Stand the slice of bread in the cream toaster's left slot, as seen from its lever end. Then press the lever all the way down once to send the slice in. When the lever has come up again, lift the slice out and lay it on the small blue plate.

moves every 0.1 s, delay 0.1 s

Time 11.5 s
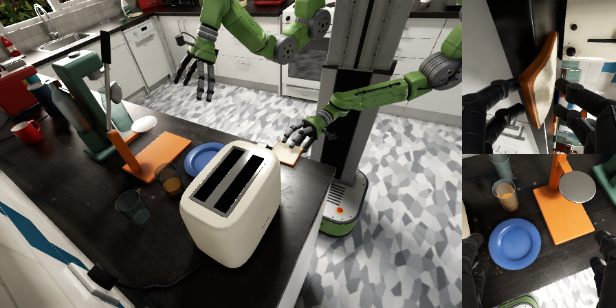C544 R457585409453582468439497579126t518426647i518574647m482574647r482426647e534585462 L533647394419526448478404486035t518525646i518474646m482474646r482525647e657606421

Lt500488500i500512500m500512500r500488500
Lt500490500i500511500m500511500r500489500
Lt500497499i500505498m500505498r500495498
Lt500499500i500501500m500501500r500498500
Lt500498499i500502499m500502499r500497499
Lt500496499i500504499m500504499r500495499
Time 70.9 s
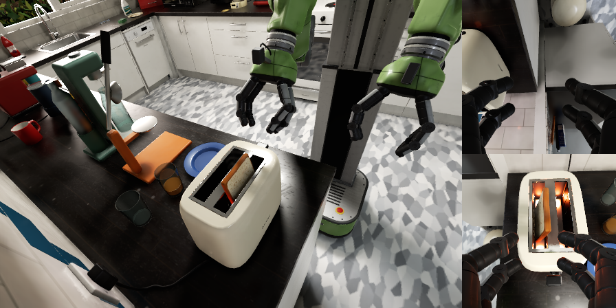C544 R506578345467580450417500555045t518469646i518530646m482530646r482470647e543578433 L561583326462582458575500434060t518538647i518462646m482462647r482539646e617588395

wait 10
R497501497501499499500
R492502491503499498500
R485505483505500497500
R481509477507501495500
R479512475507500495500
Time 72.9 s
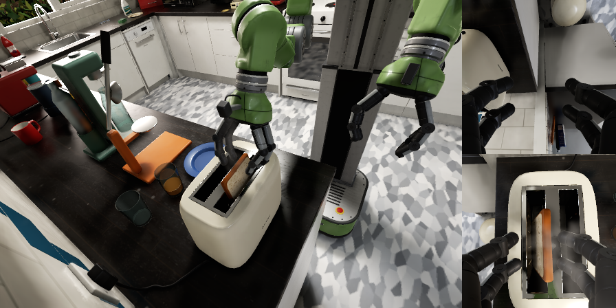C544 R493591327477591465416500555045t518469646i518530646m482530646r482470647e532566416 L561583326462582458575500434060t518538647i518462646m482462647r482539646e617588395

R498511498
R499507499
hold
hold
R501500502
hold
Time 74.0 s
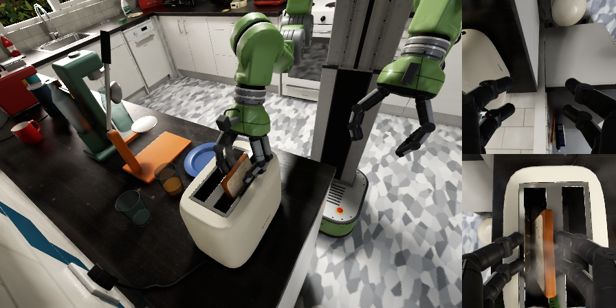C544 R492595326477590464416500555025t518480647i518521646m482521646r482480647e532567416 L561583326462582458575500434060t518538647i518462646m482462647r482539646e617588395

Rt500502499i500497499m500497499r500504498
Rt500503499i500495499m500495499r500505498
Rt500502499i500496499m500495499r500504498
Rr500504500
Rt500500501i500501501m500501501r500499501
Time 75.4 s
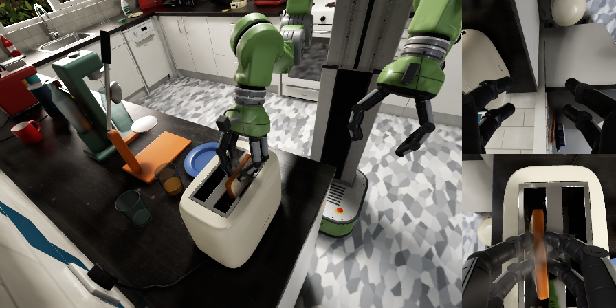C544 R492594326476590465416500555009t518487646i518512646m482512646r482489646e532567416 L561583326462582458575500434060t518538647i518462646m482462647r482539646e617588395

R500486500
R501479500
R502470499
R502465500
R499465505499502499500
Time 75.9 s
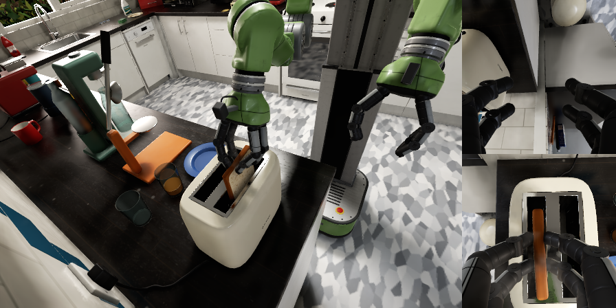C544 R492584325476590464416500555009t518487646i518512646m482512646r482489646e532559413 L561583326462582458575500434060t518538647i518462646m482462647r482539646e617588395

R496469512497505498500
R492478522495508498500
R487487530493511497500
R483494536492514496500
R482498539492515496500
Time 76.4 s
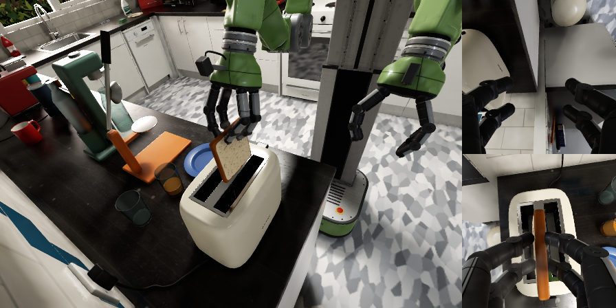C544 R486571337474588459427510568008t518487646i518512646m482512646r482489646e529561421 L561583326462582458575500434060t518538647i518462646m482462647r482539646e617588395

R482500540491516496500
R482501538491516495500
R482505535491516495500
R482511533492516496500
R483516530492515496500
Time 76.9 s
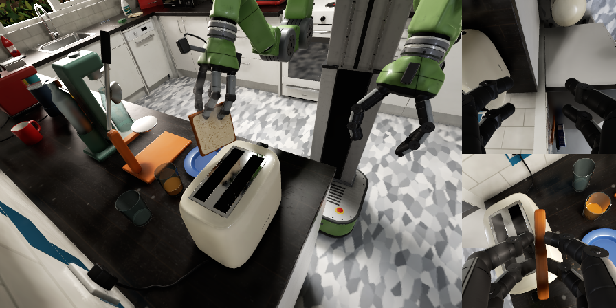C544 R476574357468582453452529583008t518487646i518512646m482512646r482489646e527574434 L561583326462582458575500434060t518538647i518462646m482462647r482539646e617588395

R484520526491515496500
R485522525491516496500
R485523524491516496500
R485523523491515496500
R486524523492515496500
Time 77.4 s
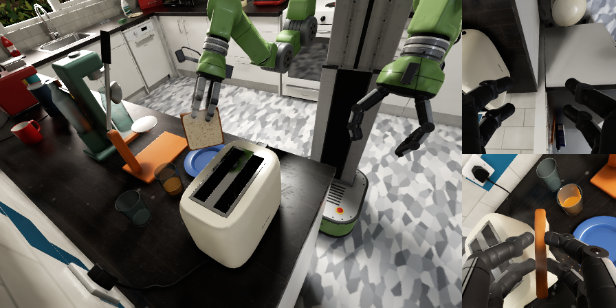C544 R466586370460576449480547586008t518487646i518512646m482512646r482489646e529589446 L561583326462582458575500434060t518538647i518462646m482462647r482539646e617588395

R487527520493514496500
R489531516493512497500
R491535513494510498500
R493538511495509498500
R495536508495508498500
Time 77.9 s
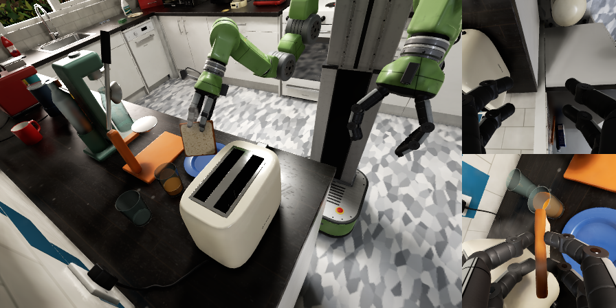C544 R460602378454573449500557582008t518487646i518512646m482512646r482489646e534600456 L561583326462582458575500434060t518538647i518462646m482462647r482539646e617588395

R496530506496506499500
R497522505498504499500
R498513504498503500500
R500506502
hold
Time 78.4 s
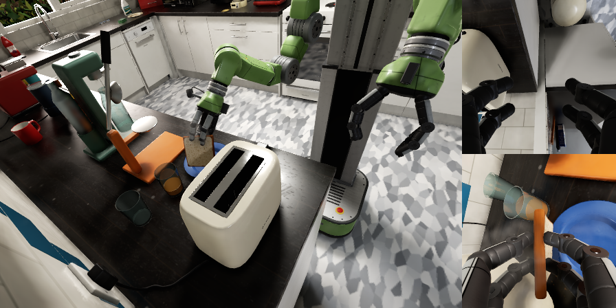C544 R458615380451571449509562578008t518487646i518512646m482512646r482489646e538605460 L561583326462582458575500434060t518538647i518462646m482462647r482539646e617588395

hold
R501499501
hold
hold
hold
R501502501
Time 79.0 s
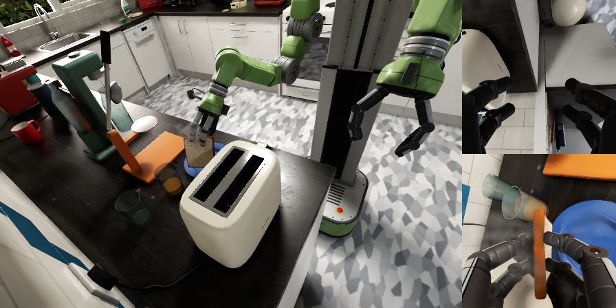C544 R458615380451571449509562578008t518487646i518512646m482512646r482489646e538605460 L561583326462582458575500434060t518538647i518462646m482462647r482539646e617588395

R501507502
R501513504
R502517506
R502517508
R502516510
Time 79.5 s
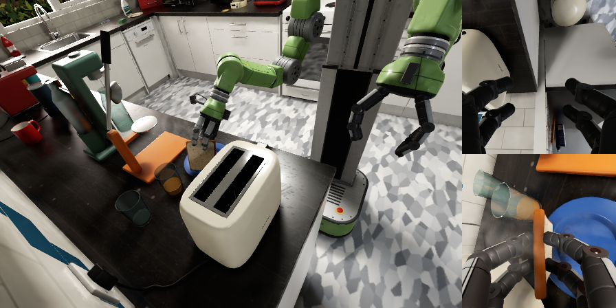C544 R458622382451571449509562578008t518487646i518512646m482512646r482489646e541608463 L561583326462582458575500434060t518538647i518462646m482462647r482539646e617588395

R503516513
R503515513
R502515513
R502514512
R501511509t500501500
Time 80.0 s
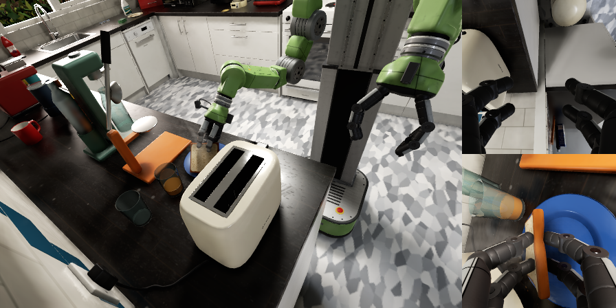C544 R459631389451571449509562578008t518488645i518512646m482512646r482489645e546610468 L561583326462582458575500434060t518538647i518462646m482462647r482539646e617588395

R501506505
R501503503
hold
hold
hold
R501499500501500500500t500499500i500501500m500501500r500499500
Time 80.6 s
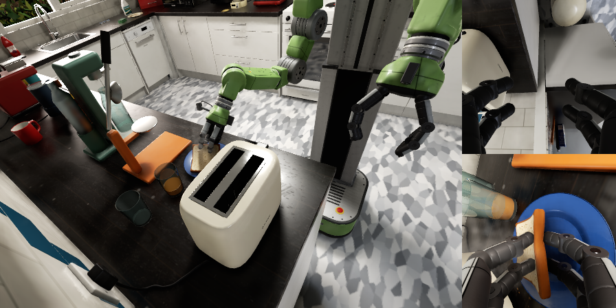C544 R459633390451571449509562578008t518488646i518512646m482512646r482489645e547611469 L561583326462582458575500434060t518538647i518462646m482462647r482539646e617588395

R501499500502500499500t500490501i500510501m500510501r500490501
R501499500505500499500t500481501i500520501m500520501r500479501
R501500499509500499500t500479501i500521501m500522501r500477501
R500501499513500499500t500486500i500515500
R500501499515500498500r500492500
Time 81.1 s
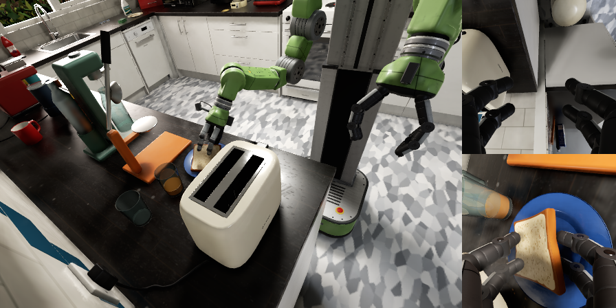C544 R459634390452578459510551586050t518466647i518532647m482533647r482467647e543609465 L561583326462582458575500434060t518538647i518462646m482462647r482539646e617588395

R501501498516500498500
R501502499516500498500
R501502500516500498500
R501501501515500498500
R501501502513500498500
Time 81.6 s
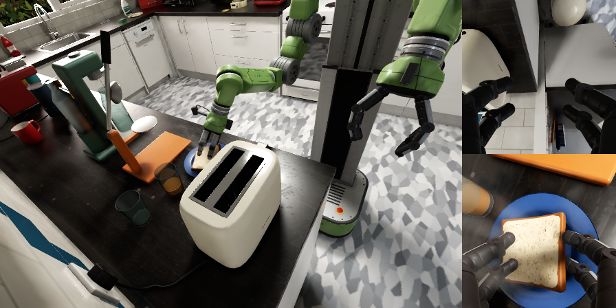C544 R459635390455588484511523597054t518464647i518535647m482536647r482465647e536603455 L561583326462582458575500434060t518538647i518462646m482462647r482539646e617588395

R501500505509500499500
R502499508
R503498510501500500500
R502496510
R502494510
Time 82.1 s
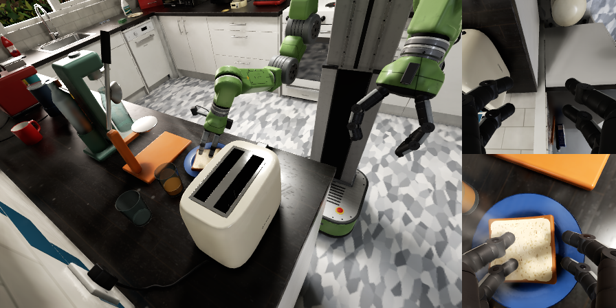C544 R460635394456589492511514598054t518464647i518535647m482536647r482465647e536602455 L561583326462582458575500434060t518538647i518462646m482462647r482539646e617588395

R502488510
R502482510
R502476509
R504469509
R507464509500500501500
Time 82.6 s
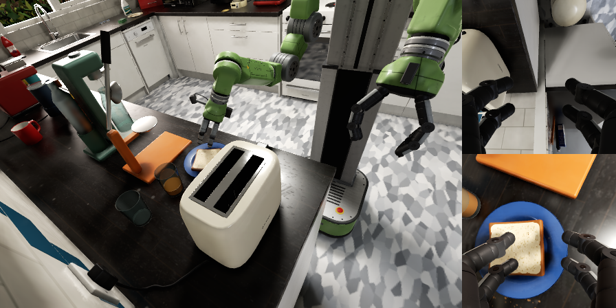C544 R461622400456589491511515598054t518464647i518535647m482536647r482465647e537599456 L561583326462582458575500434060t518538647i518462646m482462647r482539646e617588395

R508460508499500502500
R510458508498500502500
R510460507
R507470505499500501500
R504481504
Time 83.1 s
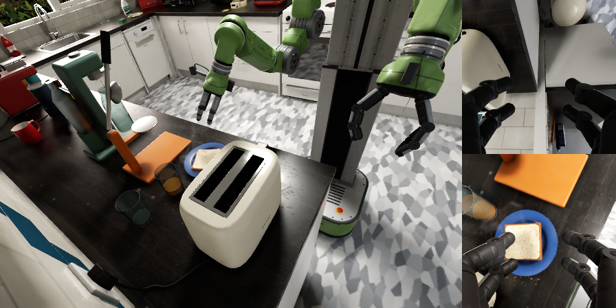C544 R465604403453588489510518598054t518464647i518535647m482536647r482465647e537593457 L561583326462582458575500434060t518538647i518462646m482462647r482539646e617588395

R502490503
hold
hold
hold
hold
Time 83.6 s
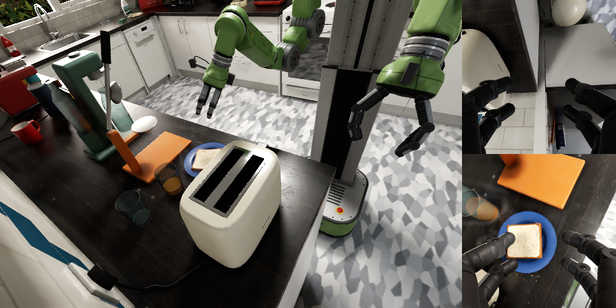C544 R465601404453588489510518598054t518464647i518535647m482536647r482465647e537591457 L561583326462582458575500434060t518538647i518462646m482462647r482539646e617588395

hold
hold
hold
hold
hold
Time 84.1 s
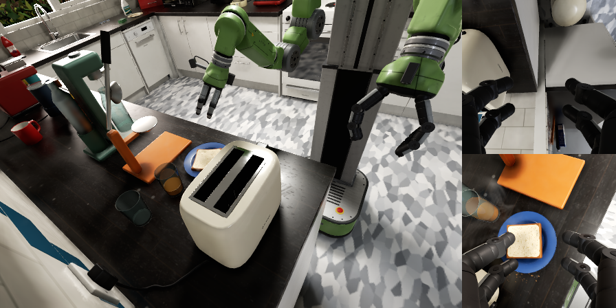C544 R465601404453588489510518598054t518464647i518535647m482536647r482465647e537591457 L561583326462582458575500434060t518538647i518462646m482462647r482539646e617588395

done
